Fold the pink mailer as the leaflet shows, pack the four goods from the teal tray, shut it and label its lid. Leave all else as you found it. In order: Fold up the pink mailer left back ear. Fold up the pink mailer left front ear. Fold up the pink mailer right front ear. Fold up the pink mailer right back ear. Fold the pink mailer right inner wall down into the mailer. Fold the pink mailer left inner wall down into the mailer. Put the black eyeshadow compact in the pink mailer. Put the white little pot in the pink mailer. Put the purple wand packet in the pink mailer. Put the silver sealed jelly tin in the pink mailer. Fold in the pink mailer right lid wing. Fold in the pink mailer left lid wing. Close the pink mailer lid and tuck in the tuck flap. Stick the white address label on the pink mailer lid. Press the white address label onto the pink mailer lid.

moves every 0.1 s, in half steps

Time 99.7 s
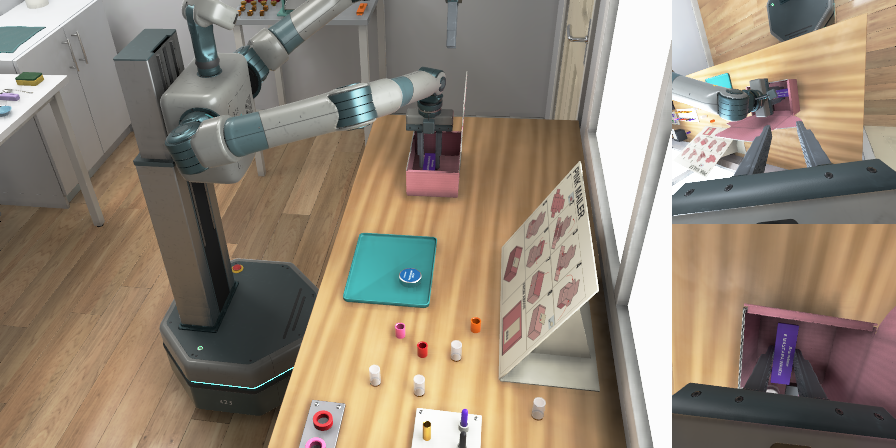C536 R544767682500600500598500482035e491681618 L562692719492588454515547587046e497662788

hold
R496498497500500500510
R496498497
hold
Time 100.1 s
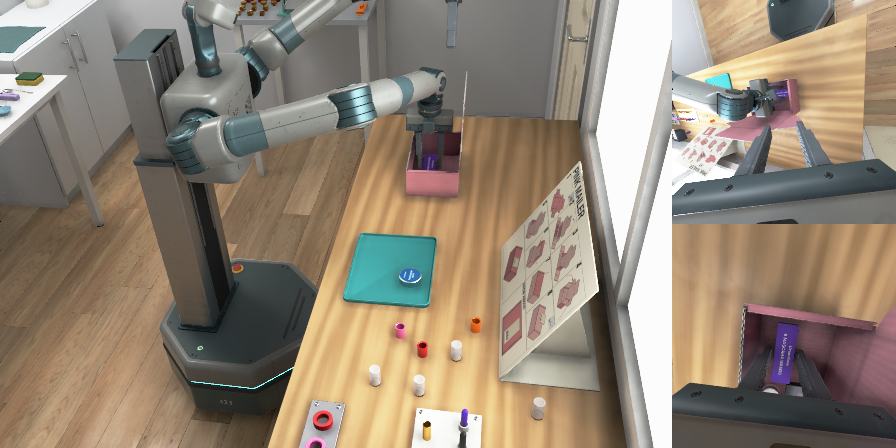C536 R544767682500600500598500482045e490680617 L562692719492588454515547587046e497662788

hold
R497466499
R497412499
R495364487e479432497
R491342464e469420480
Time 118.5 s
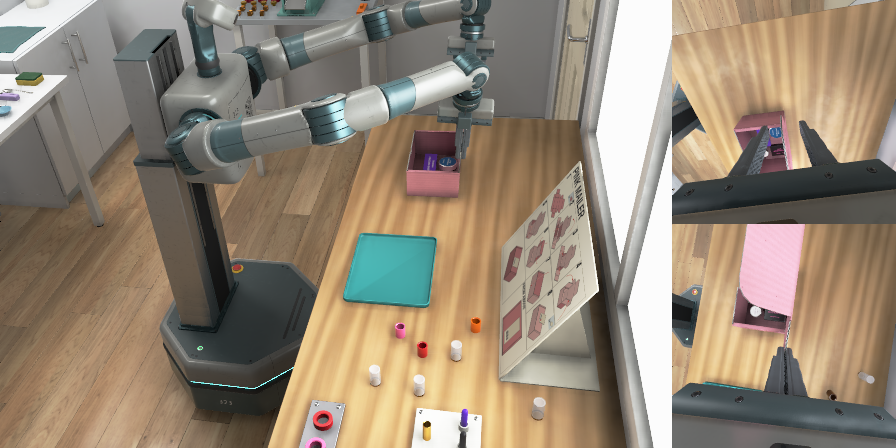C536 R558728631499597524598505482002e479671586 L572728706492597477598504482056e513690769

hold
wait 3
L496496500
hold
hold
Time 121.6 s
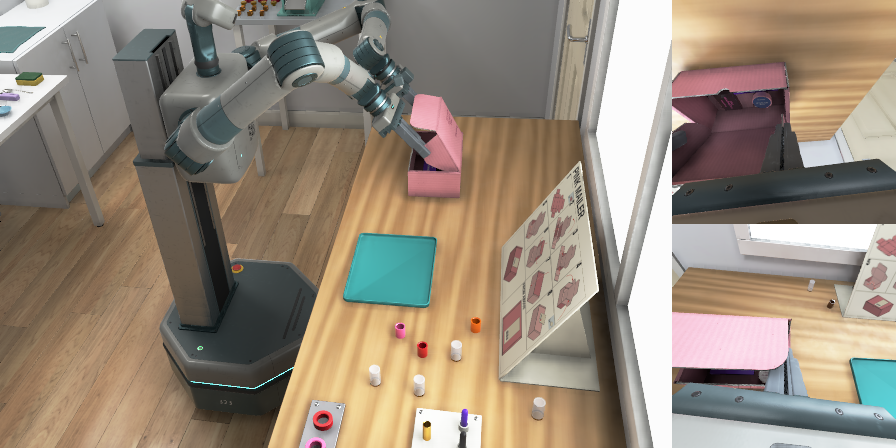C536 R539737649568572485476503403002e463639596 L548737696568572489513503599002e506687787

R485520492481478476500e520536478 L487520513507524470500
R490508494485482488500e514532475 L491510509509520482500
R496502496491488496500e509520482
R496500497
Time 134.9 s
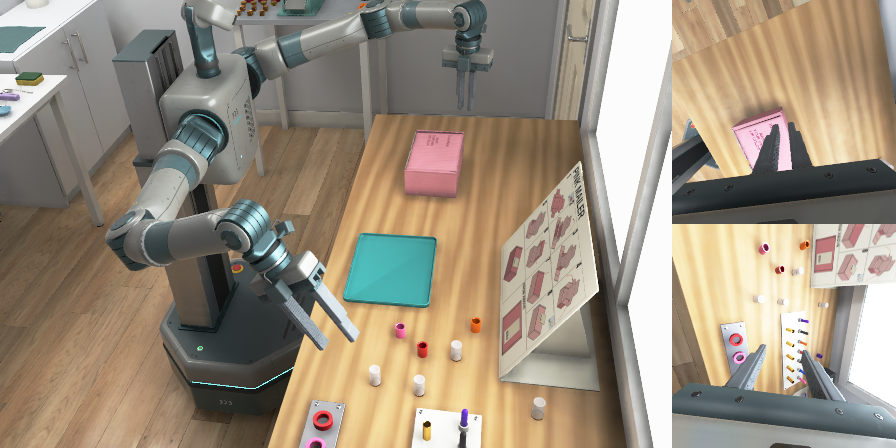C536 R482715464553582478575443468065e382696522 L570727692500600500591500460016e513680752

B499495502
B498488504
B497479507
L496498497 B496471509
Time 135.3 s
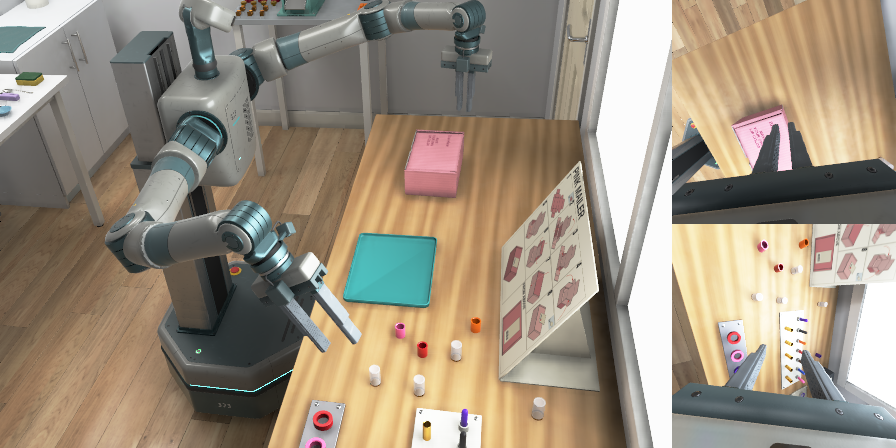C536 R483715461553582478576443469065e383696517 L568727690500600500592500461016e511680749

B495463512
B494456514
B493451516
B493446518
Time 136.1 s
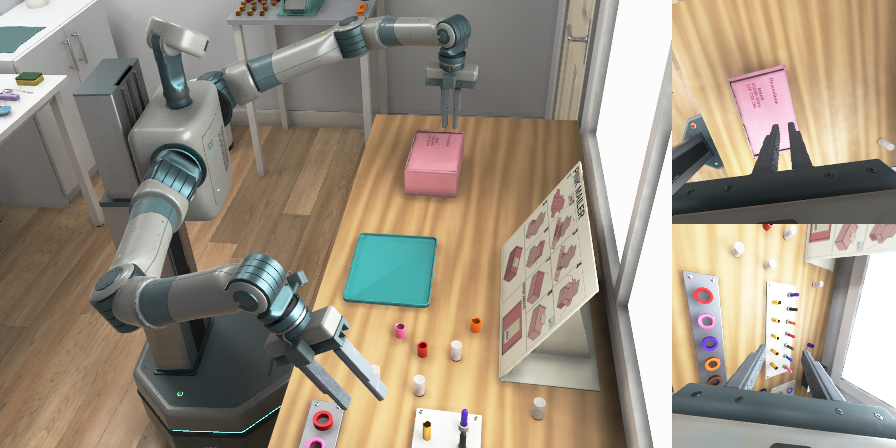C536 R494715429555582484579443477065e388696475 L555727666500600500595500470016e491680719

B491430523
B491430523
B492431523
B492433522
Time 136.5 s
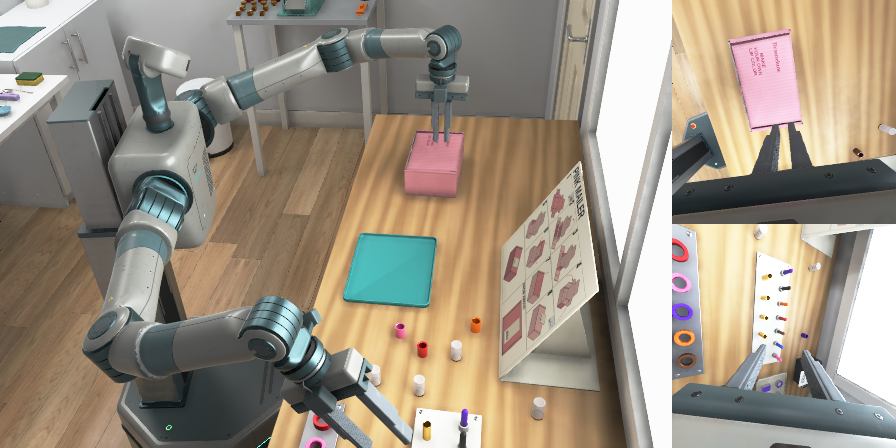C536 R502715409556582488580443482065e393696448 L547727649500600501597500477016e480680698

B492436521
B492439520
B493443518
B493449517
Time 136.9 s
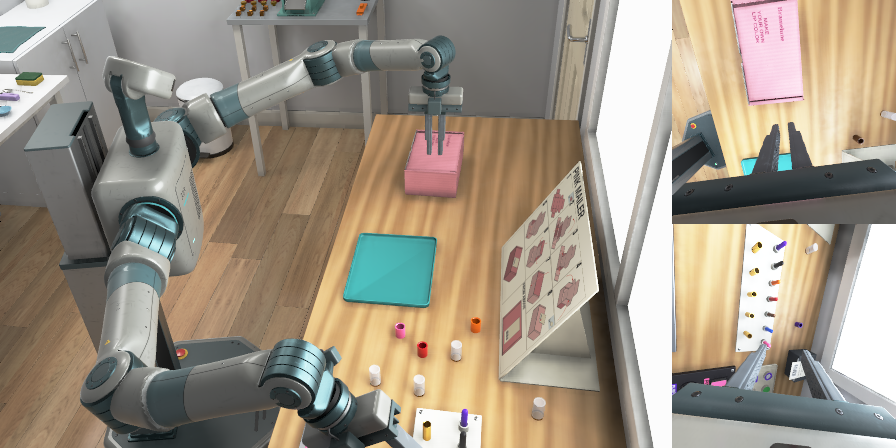C536 R511715391557582491581443487065e400696423 L542727634500600501598500483016e472680679

B494455515
B494462513
B496469510
B497476508
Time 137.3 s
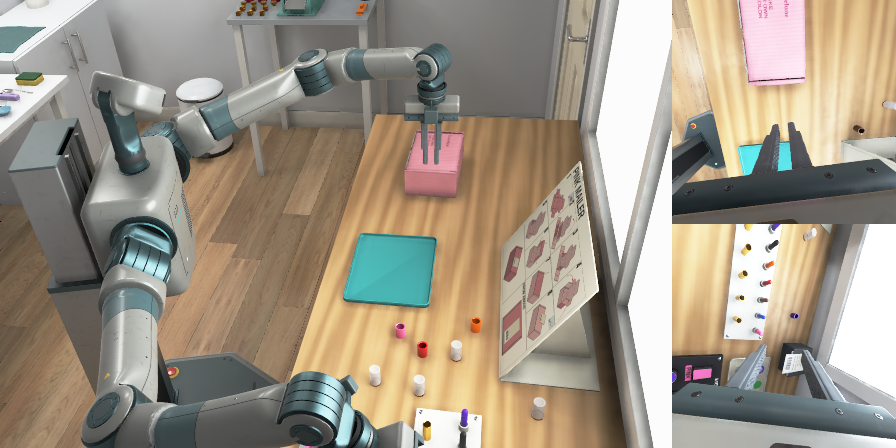C536 R517715380557582494581443490065e405696408 L538727624500600501599500486016e467680666

B498484505
B498492503
hold
hold
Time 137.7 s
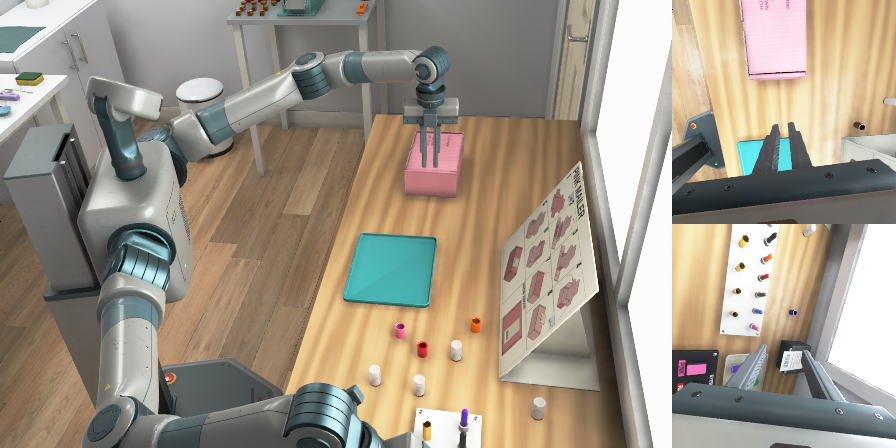C536 R519715377557582494582443491065e407696404 L538727621500600501599500487016e466680663

hold
hold
hold
hold
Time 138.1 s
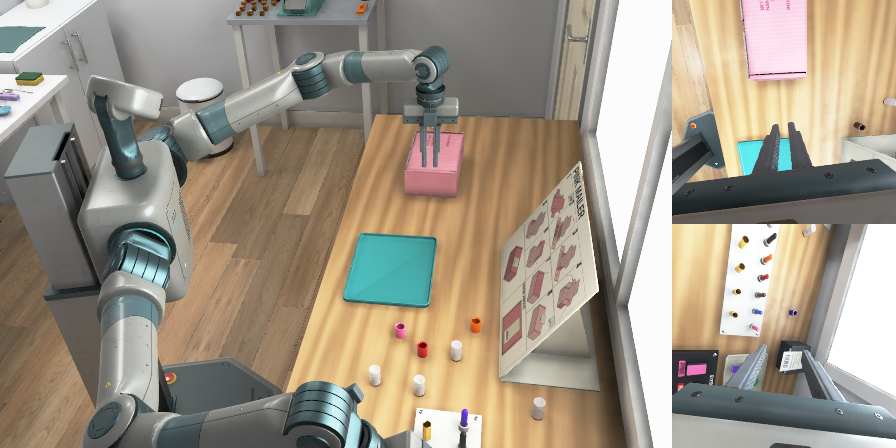C536 R519715377557582494582443491065e406696404 L538727621500600500599500487016e466680663

hold
hold
hold
hold
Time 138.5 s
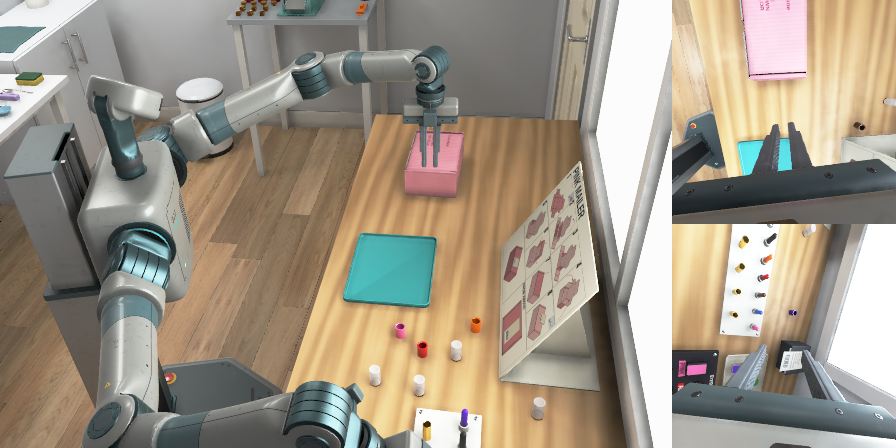C536 R519715378557582494582443491065e406696404 L538727621500600500599500487016e466680663

R516520474498502492495
R534542447496506484500
R549564424495508478500
R555570414496508475500
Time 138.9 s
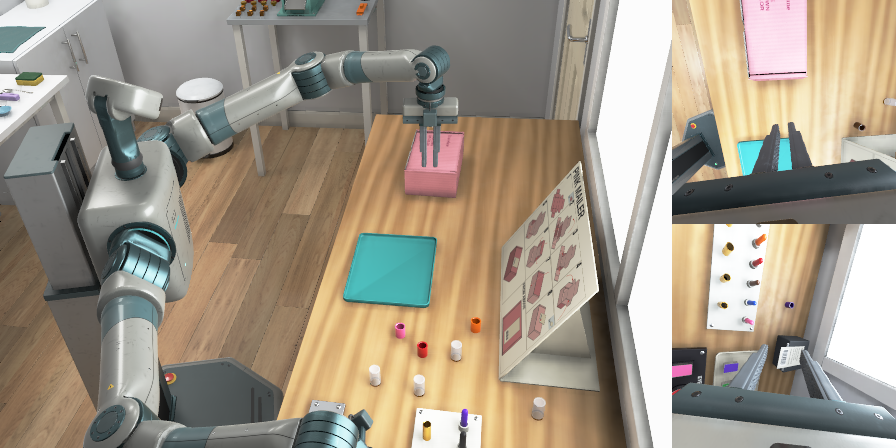C536 R524722370563577492577437489060e407698404 L538727621500600500599500487016e466680663

R558570410495510473500
R559570412495510473500
R559570418494510476500
R561568426494508479500
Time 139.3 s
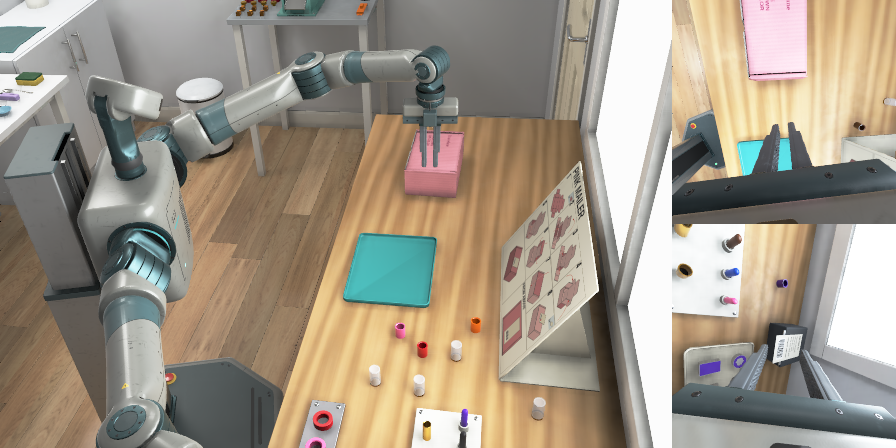C536 R534734356572569487567427487060e410700405 L538727621500600500599500487016e466680663

R566566444495506485500
R568562461
R562554477
R552542487
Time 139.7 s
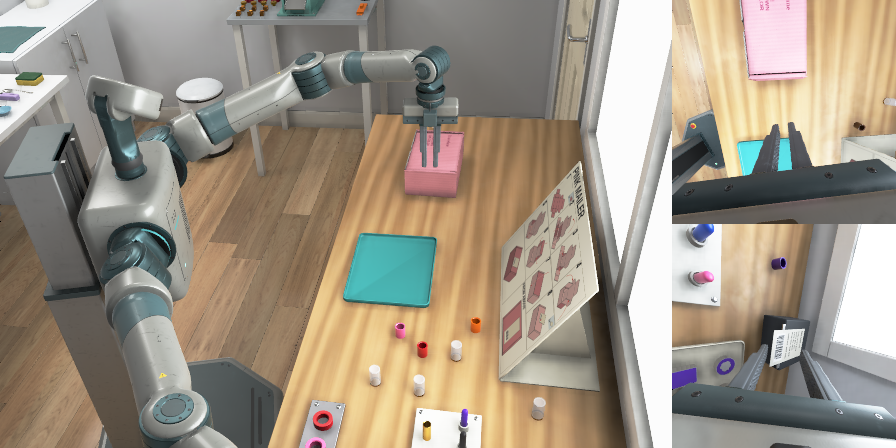C536 R545744350575565485563424487060e423700409 L538727621500600501599500487016e466680663

R531526495
hold
hold
hold
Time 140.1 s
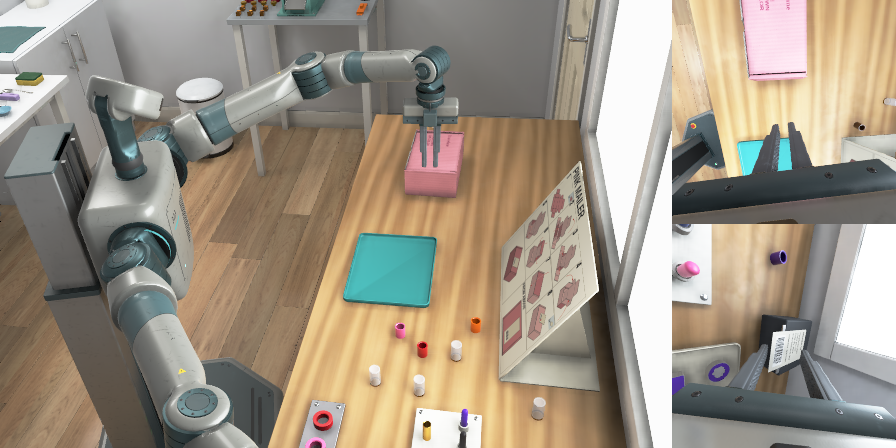C536 R548747349575564485563424487060e430702412 L538727621500600500599500487016e466680663

hold
hold
R499496503500500500460 L500500509
R499496503500498500460 L503498514500502500500
R499494503500498500460 L505498520
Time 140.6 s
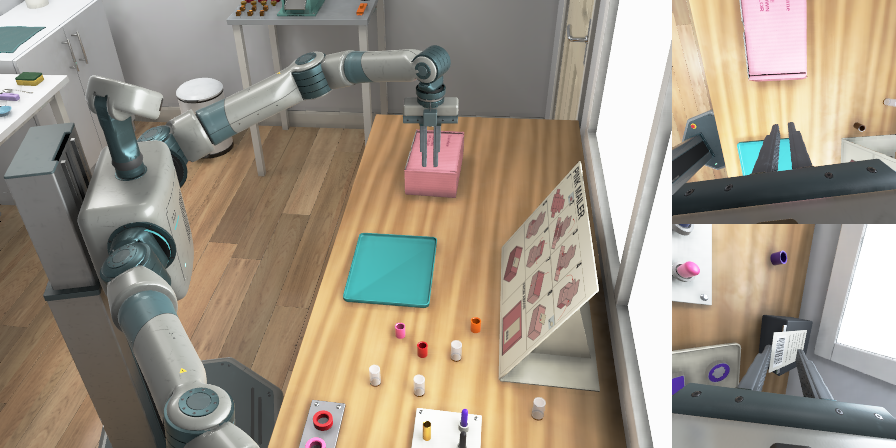C536 R547747349574565485564424487030e430702413 L538727622500600500599500487016e466680663

R504490503501500497470 L506498521500504500500
R504490503 L509502522
R495474503 L508500525500504500500
R480440505500500500500 L507498523
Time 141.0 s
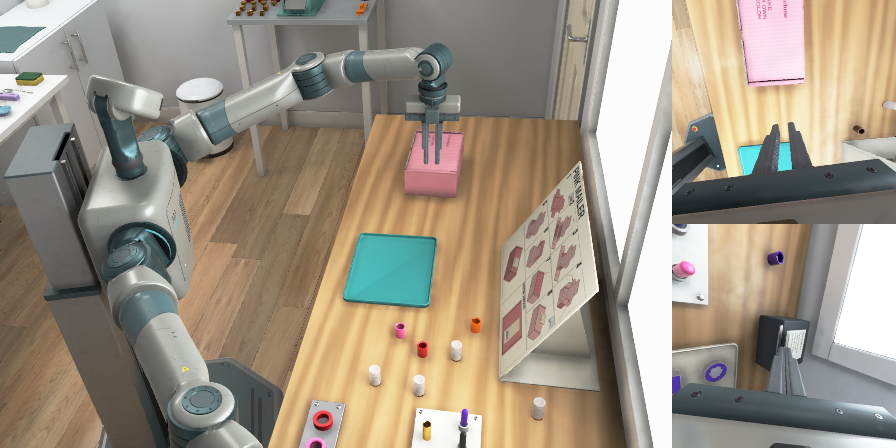C536 R548745349575564485563423487000e431701413 L539727625500600500599501485016e466680663

R465398511e458454483 L507498523499504498500
R446368518 L506498524
R436358528 L504496525
R424378545 L505498522500502500500
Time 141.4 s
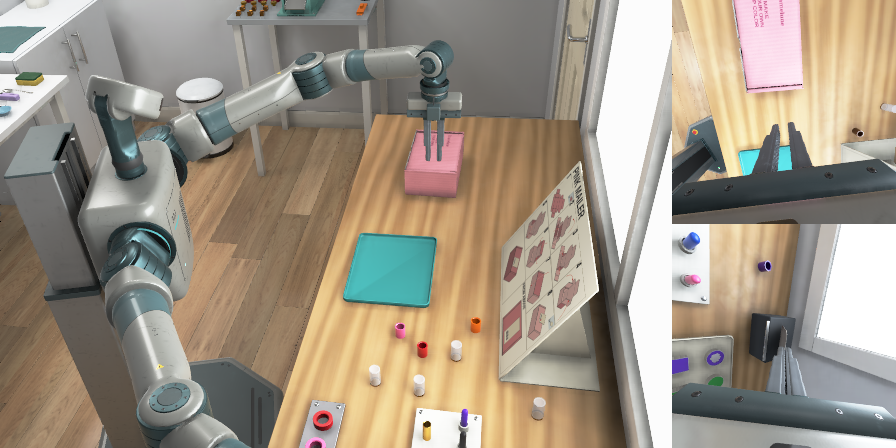C536 R542728351575564485563423487000e422694409 L541727629500600500599500484016e466680664

R416404560 L505500520500502500500
R407430577 L507500519500504500500
R398454595 L505498520
R388470611 L506498521
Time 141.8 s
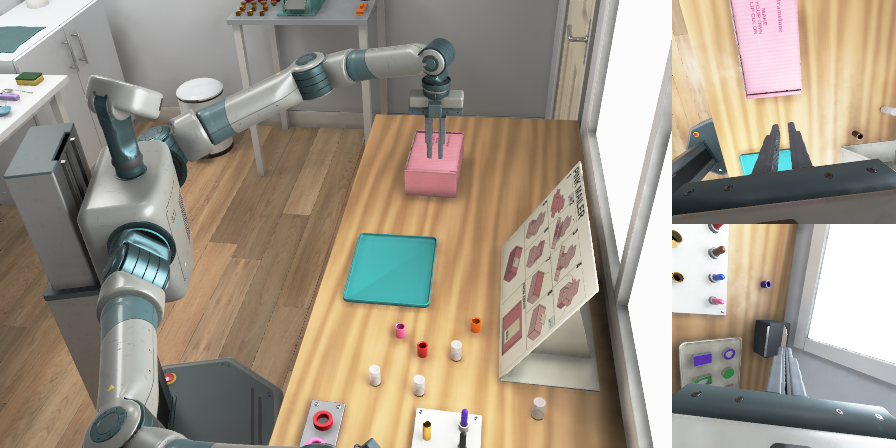C536 R529716361575564485563423487000e404700403 L542727632500600500598500482016e466681663

R378482622 L506500521500502500500
R374486631 L505500520
R372490637 L503500514500502500500
R378492645
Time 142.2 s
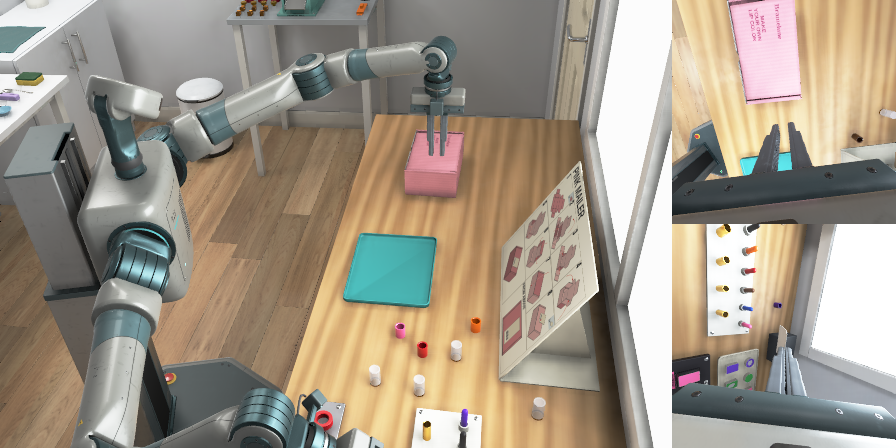C536 R510713381576564484562423487000e389717401 L543727634499600500598500481016e466681663

R393494655e451564505
R414496667e471538504 L499498503
R442498677e496510502
R469500686e517476498
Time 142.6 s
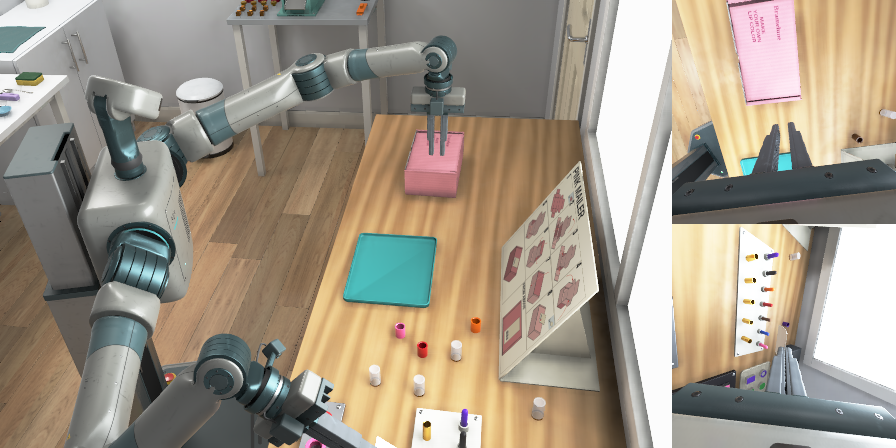C536 R496713405576563484562423487000e383726402 L544727635500600500598500481016e466681663

R493502690e538450494
R512504691
R521506691
R526506693
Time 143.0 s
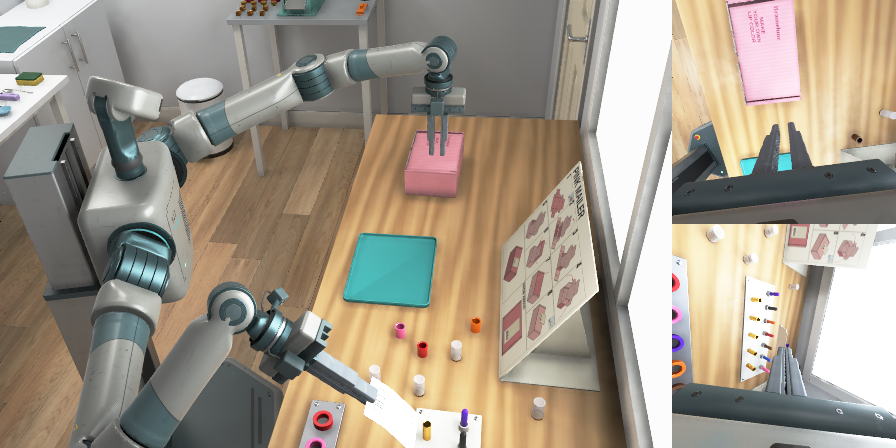C536 R497713434576563484562423487000e390716401 L544727635500600500598500481016e466681662

R526506693
R526508693e622354532
R526508693e636344552
R525506691e644340573
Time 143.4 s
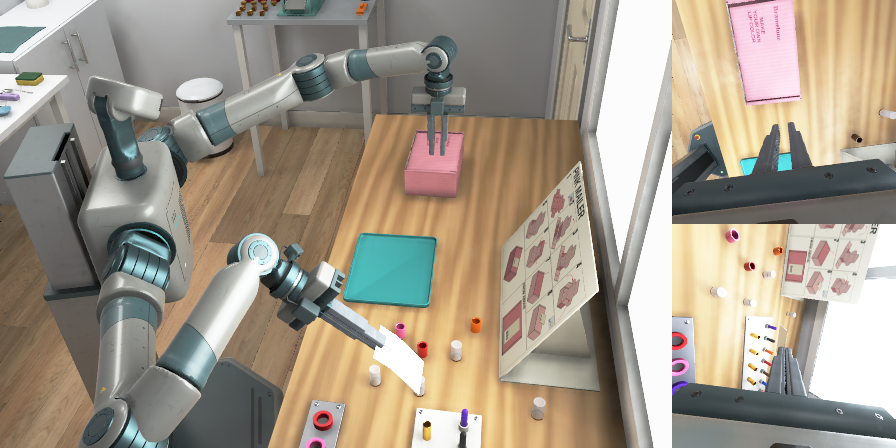C536 R501713463575564484562423487000e408694405 L544727635500600500598500481016e466681662

R524504689e653346595
R524504689e656354618
R526506689e658368640
R526506689e652384658
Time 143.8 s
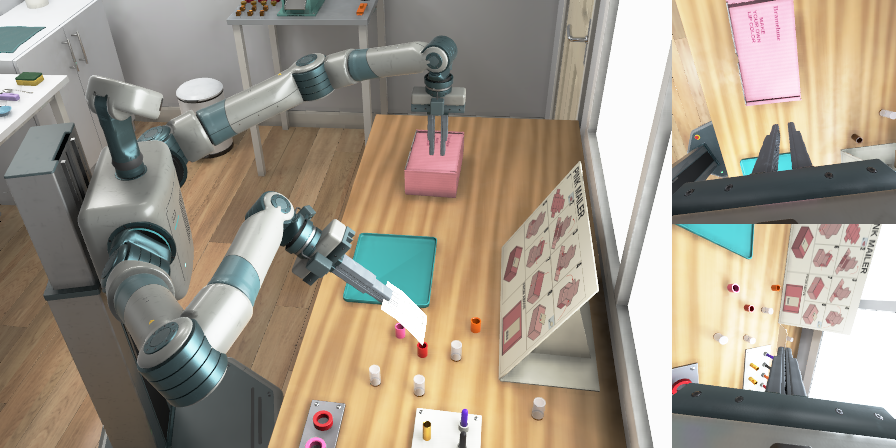C536 R506714492575564484563423487000e432670421 L544727635500600500598500481016e466681663

R526504689e643402672
R524504689e630418681
R524502689e612424690
R524502689e596436694
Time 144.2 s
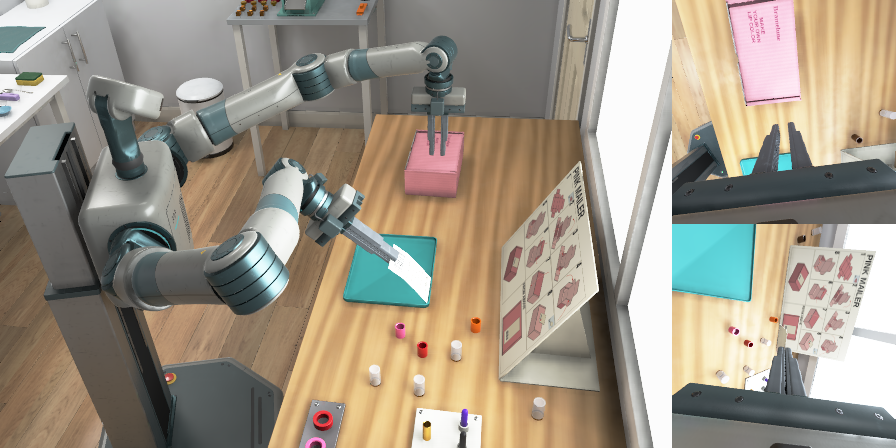C536 R510715521575564484563423487000e453655449 L544727635500600500598500481016e466681663

R526502689e582452696
R525504687e571470693
R525504687e560484689
R525504687e549496686
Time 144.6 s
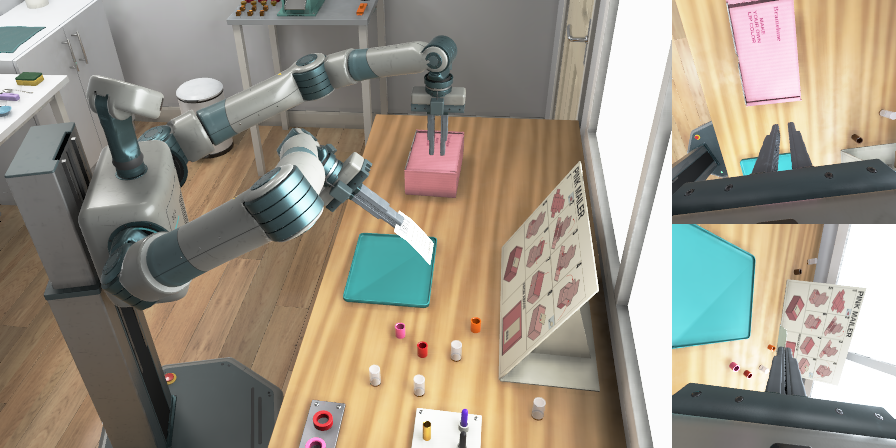C536 R515716551575564484563423487000e465648480 L544727635500600500598500481016e466681663

R525502687e539506682
R527502686e531518680
R526502684e520524676
R526502684e510530674
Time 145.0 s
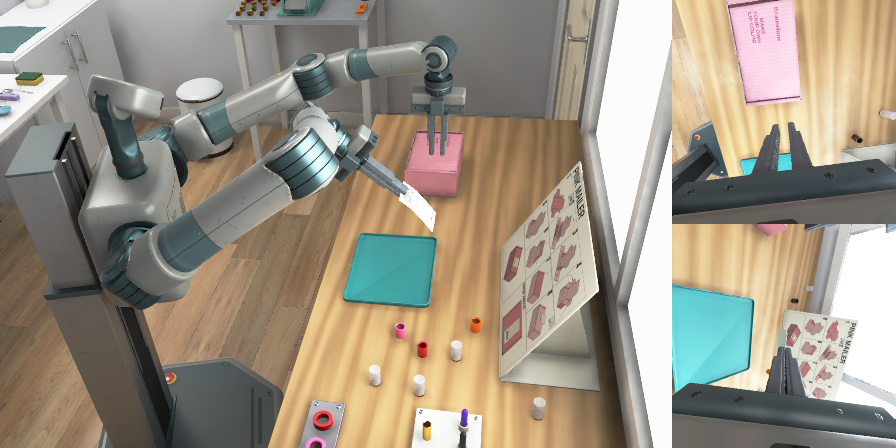C536 R520717580575565484563424487000e470648510 L544727635500600500598500481016e466681663

R528502683e500538673
R524500667e494540656
R516500615e493532606
R508498561
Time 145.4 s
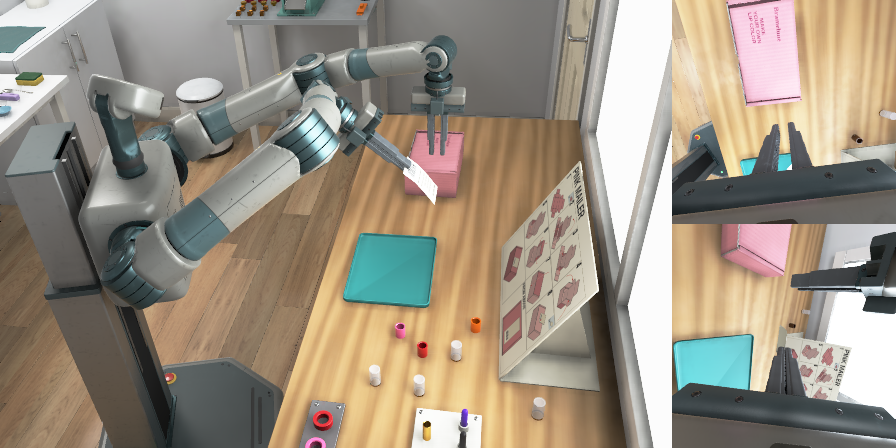C536 R523717607575565484563424487000e469654535 L544727636500600500598500481016e466681663

hold
hold
R501496497
hold
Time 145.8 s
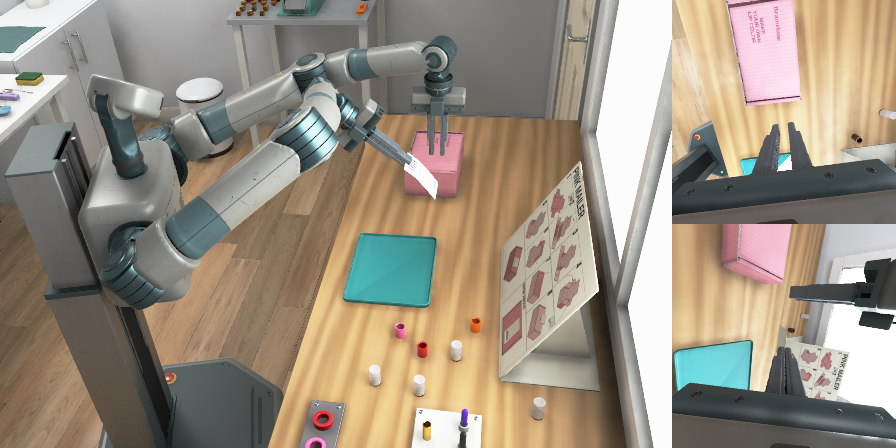C536 R524717610575564485563423487000e469654537 L544727635500600500598500481016e466681663

R499496498500498500500
hold
L497498495
hold
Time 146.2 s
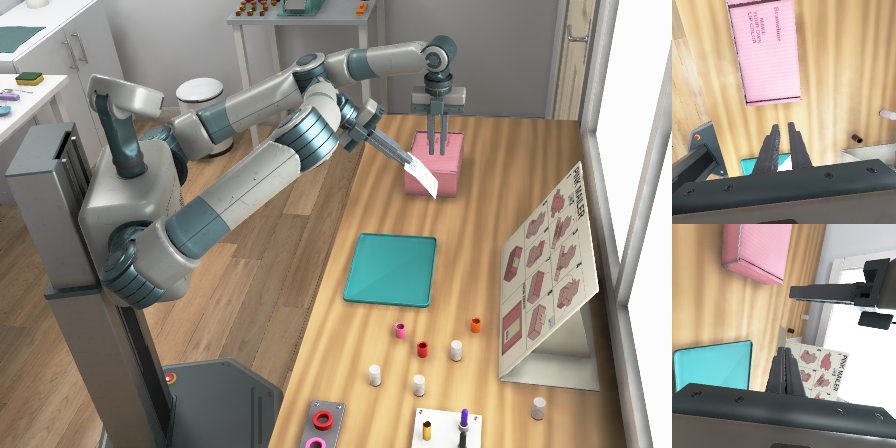C536 R524717610575564485563423488000e469654537 L544727635500600500598500481016e466681663

hold
hold
hold
B501504500
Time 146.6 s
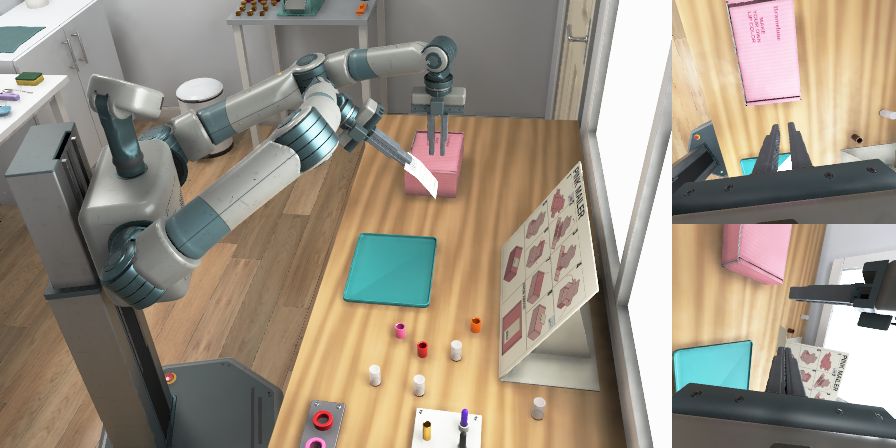C536 R524717610575564486563423488000e469654537 L544727635500600500598500481016e466681663

B504513499
L497498499 B508526498
B511538497
B514548497
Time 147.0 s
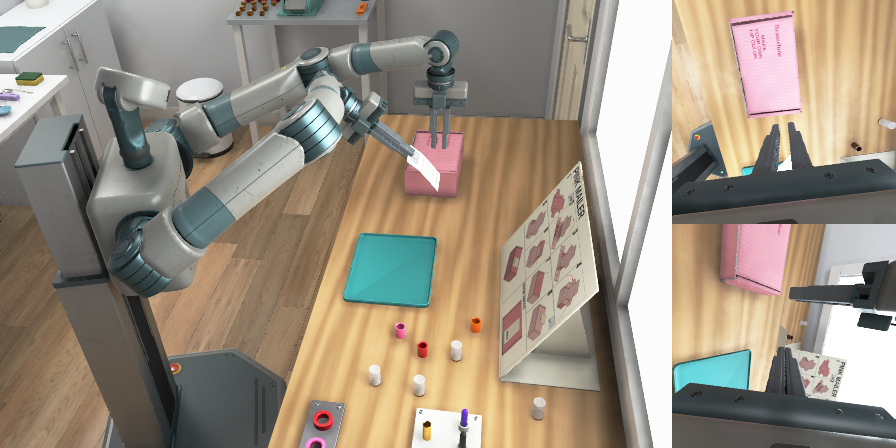C536 R527717620575564485563423487000e471654546 L547727645500600500598500480016e468681672

B516556496
B518561496
B518563495
B518562496
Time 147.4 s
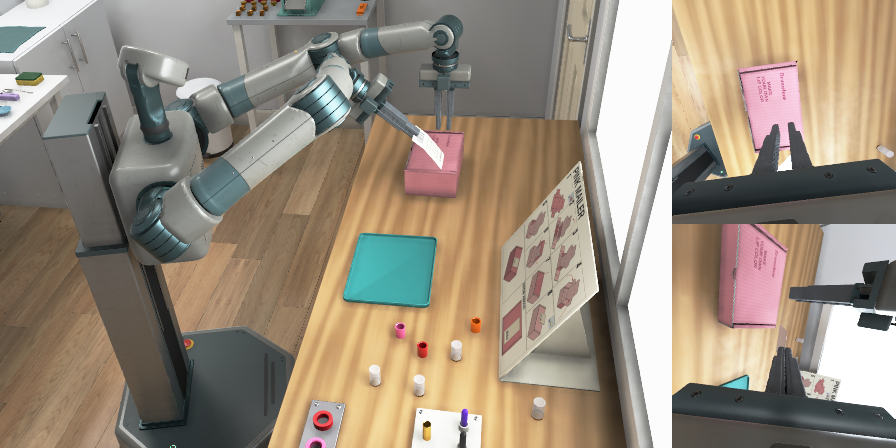C536 R532717646575564484563423487000e475654570 L552727670500600500598500479016e474681696

B517559496
B516553496
B514546496
B511536498
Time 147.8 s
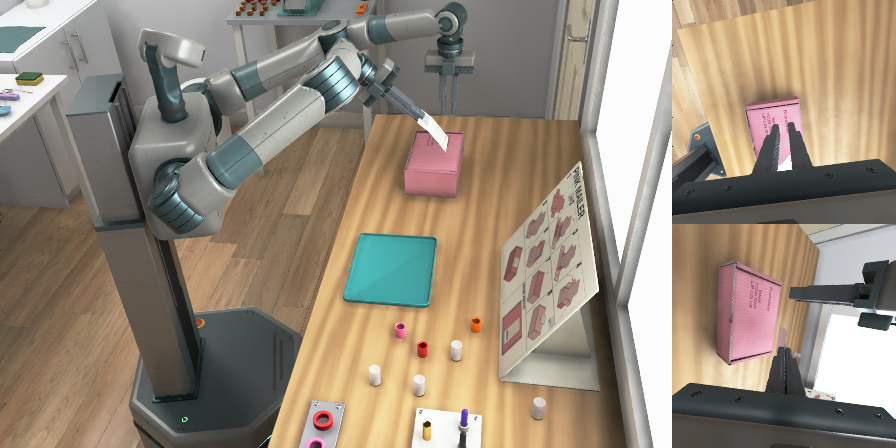C536 R538717666575564483563423486000e480654592 L558727691500600500598500478016e480681718

B507524499
B503512499
hold
hold
